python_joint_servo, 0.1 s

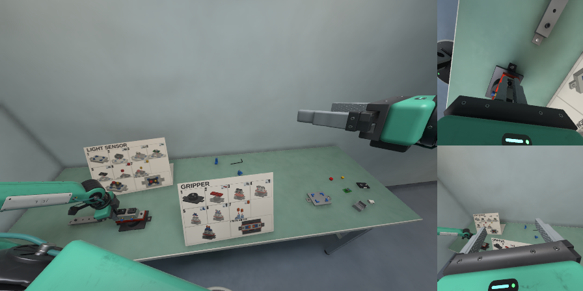R joints 70 38 -21 142 -107 86 45, 436 -102 1507, 64 70 -32, 71 -69 -11, 110. L joints 20 96 -68 110 -104 43 147, 315 577 936, 1 0 -100, 82 57 1, 13. Torso joints 833. Base. Head 15 40. Camera 136 24 1635, 74 20 -64, 26 -96 0
right.servo_j([1.220, 0.657, -0.361, 2.471, -1.874, 1.499, 0.794])
right.gripper.move(0.110)
left.servo_j([0.349, 1.673, -1.182, 1.922, -1.821, 0.754, 2.566])
left.gripper.move(0.013)
torso.move(0.833)
base.move(0.000, 0.000, 0.000)
head.move(0.267, 0.690)

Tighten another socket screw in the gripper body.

right.servo_j([1.220, 0.656, -0.362, 2.471, -1.875, 1.499, 0.794])
left.servo_j([0.348, 1.676, -1.186, 1.924, -1.816, 0.747, 2.785])
left.gripper.move(0.023)
